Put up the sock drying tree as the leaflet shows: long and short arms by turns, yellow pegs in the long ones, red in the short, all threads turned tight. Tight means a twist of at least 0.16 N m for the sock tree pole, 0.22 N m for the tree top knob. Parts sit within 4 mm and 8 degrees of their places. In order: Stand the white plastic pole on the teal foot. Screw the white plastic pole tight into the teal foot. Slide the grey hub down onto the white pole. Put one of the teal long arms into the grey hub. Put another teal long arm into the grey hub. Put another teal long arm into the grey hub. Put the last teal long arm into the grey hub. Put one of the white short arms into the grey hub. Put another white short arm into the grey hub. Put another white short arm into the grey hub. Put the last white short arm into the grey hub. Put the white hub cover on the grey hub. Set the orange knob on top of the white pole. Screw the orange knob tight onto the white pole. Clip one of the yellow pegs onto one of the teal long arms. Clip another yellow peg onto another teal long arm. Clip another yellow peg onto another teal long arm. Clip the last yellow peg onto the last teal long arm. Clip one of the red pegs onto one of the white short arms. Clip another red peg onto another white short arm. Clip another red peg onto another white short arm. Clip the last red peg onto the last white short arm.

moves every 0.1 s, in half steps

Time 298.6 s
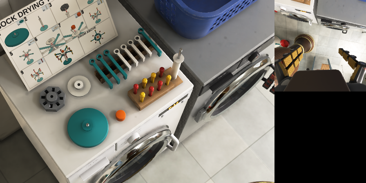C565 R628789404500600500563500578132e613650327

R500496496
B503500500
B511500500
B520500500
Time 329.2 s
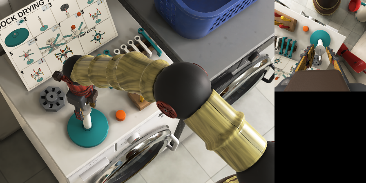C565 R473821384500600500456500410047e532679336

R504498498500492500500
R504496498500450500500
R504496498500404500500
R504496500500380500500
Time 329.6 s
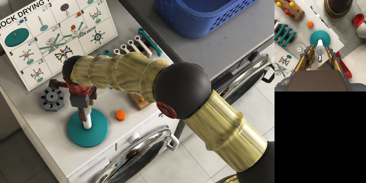C565 R473821383501600500500500400047e532679336

R504498500498376500500
R504496500498376500500
R504496500498376502500
R504496500500376502500
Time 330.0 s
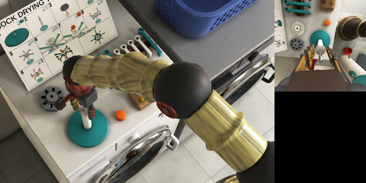C565 R473821384500600500578500438047e532679336

R504498500500376502500
R502496498500376500500
R502496500500376500500
R502496500500376500500
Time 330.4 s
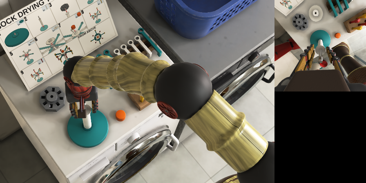C565 R473821383500600501599500512047e533678336

R504498500498376500500
R504496500498376500500
R504496500500376500500
R502496500500376502500
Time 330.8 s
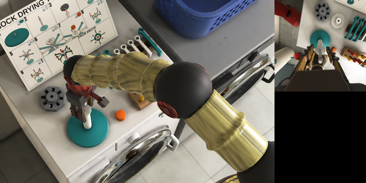C565 R473821384500600500543500590047e533678336

R502498498500376500500
R504496500500376500500
R504496500500376500500
R502496500498378502500
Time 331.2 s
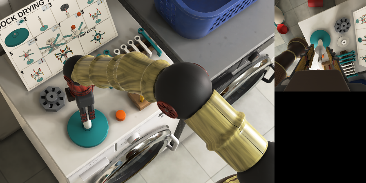C565 R473821384500600500456500590047e533679336

R502498500498376502500
R504498500500376500500
R504496500500376500500
R502496498500376502500
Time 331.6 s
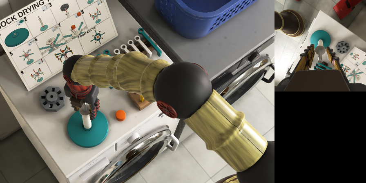C565 R473821384500600499402501522047e533679336

R502496500500376502500
R504496500500376500500
R502496500500384500486
R502496500500426500500
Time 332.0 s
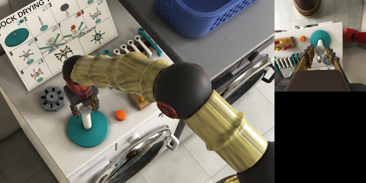C565 R473821384501600500419501442047e532679336

R504496500500472500500
R504496500
hold
hold
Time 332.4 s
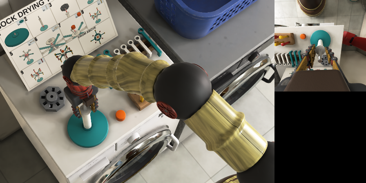C565 R473820384501600500421501438038e532679336

hold
hold
R502498498500508502493
R502498498500550502500
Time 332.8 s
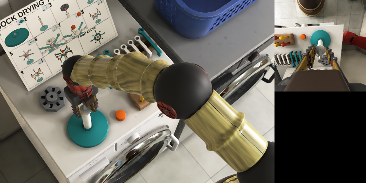C565 R473820384501600500420501440038e532679336

R502500498500596500500
R502500500500618500500
R504500500500624500500
R502500498500624500504
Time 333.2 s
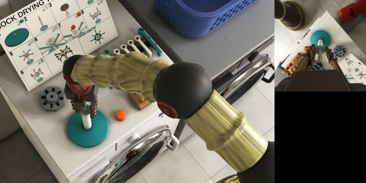C565 R473821384500600500403500523038e533679336

R502500498500624500500
R502500498500626500500
R502500498500626500500
R502500498502624500500
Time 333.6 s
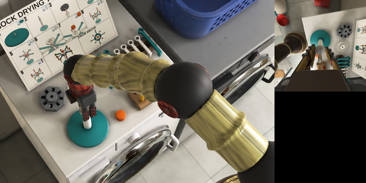C565 R473821384500600499447500585038e533679336

R502500498502624500500
R502500500502626500500
R502500500502626500500
R502500500502624500500
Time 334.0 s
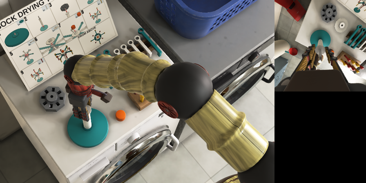C565 R473821384500600499544501590038e533679336

R502500500502624500500
R502500500502624498500
R502500500502624498500
R502500500502624498500
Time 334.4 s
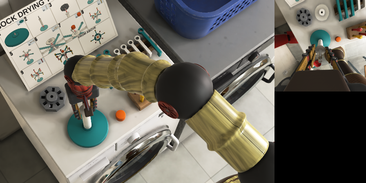C565 R473821384499600500594501533038e533679336

R502500500502626498500
R502500500502626498500
R502500500500624498500
R502500500500624498500
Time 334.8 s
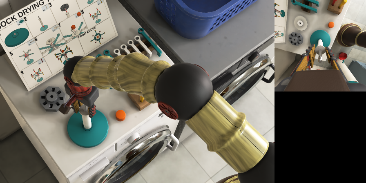C565 R473821384500600501578501438038e533679336

R502500500500624500500
R502500500500626500500
R502500500500626500500
R502500500500624500500
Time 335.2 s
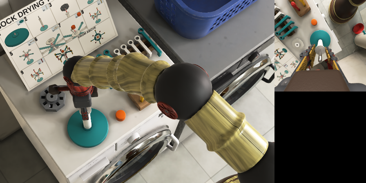C565 R473821384500600500500500400038e532679336

R504500500500616500500
R504500500500576500500
hold
hold
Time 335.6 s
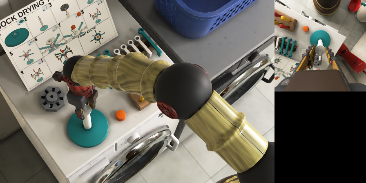C565 R473821384500600500457500410038e533679336

hold
R504496500
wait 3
R504496500500500500510
R504496500500500500509
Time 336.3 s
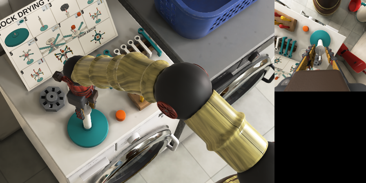C565 R473821384500600500457500410038e533679336

hold
hold
R502496500
hold
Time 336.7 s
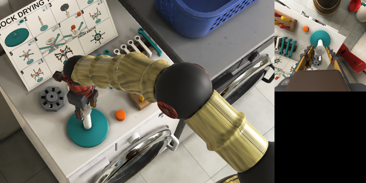C565 R473821384500600500457500410047e533679336

R502498500500482500500
R502500500500438500500
R502500498500400500500
R502498498500384500500
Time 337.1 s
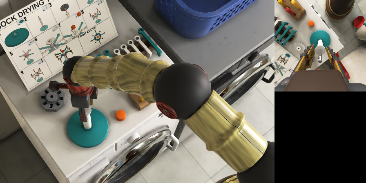C565 R473821383500600500505500400047e532679336

R504496500498382500500
R504496500498382500500
R504496500500382502500
R504496500500382502500
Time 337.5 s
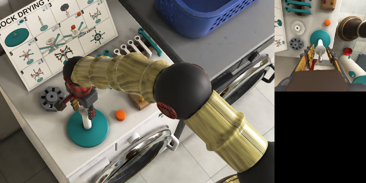C565 R473821384500600501579501438047e533679336

R504496500500382500500
R502496500498382500500
R502496500498380500500
R504496500500380500500
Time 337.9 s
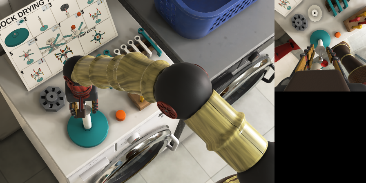C565 R473821384500600500598500520047e533679336

R504498500500382500500
R502496500500382500500
R502496500500382502500
R502496500500382502500
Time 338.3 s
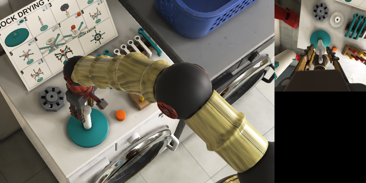C565 R473821384499600500550500587047e533679336

R504498500498382500500
R504496500500380500500
R504496500500380500500
R502496498500382500500
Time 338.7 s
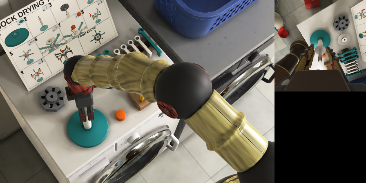C565 R473821384500600500476500597047e533679336

R502496498500382500500
R502496500500382502500
R504496500498400502484
R504498500500444500500
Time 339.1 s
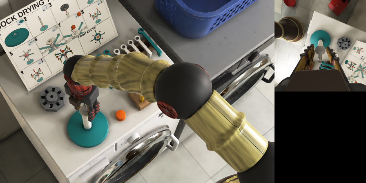C565 R473821383500600499411500545047e533679336

R502498500500482500500
R502496500500498500500
hold
R504496500
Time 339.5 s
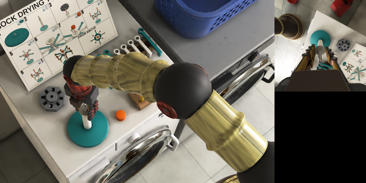C565 R473821383500600500410500543038e533679336

hold
hold
R502496500500518500490
R502498500500560500500
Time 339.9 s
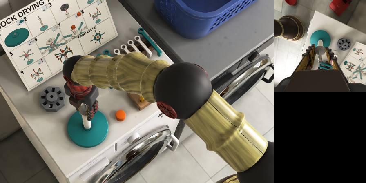C565 R473821383500600500414500551038e533679336

R504498500500598500500
R504498500500616500500
R504498500500618500500
R504498500502618500500
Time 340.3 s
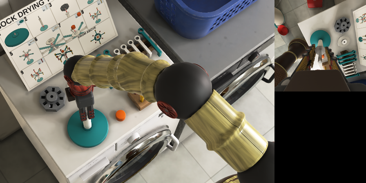C565 R473821384500600499469500595038e533679336

R504498500502618500500
R504498500500618498500
R504498500502618498500
R504498498502616498500
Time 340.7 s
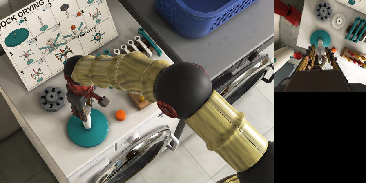C565 R473821384499600500560501580037e533679336

R504498498502616500500
R502498498502618498500
R502498498502618498500
R502498498502618498500
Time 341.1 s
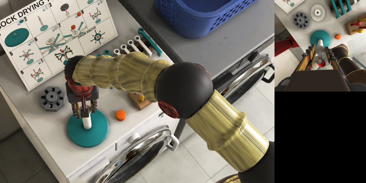C565 R473821384499600500600501508037e533679336

R502498498500600498500
R502498498500556498500
R502498498500518498500
hold
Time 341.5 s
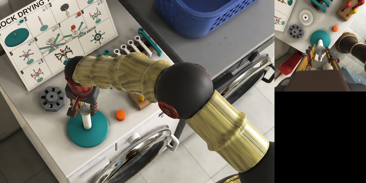C565 R473821384499600500596501473037e533679336

hold
R502498498500516498500
R502498498500530498500
R502498498500538498500
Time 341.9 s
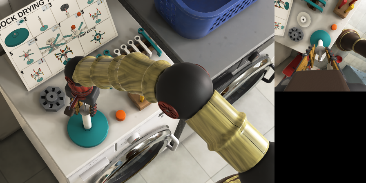C565 R473821384499600501592501460037e533679336

R502498498500538498500
R502498498500536498500
R502498498498536498500
R502498498498538498500
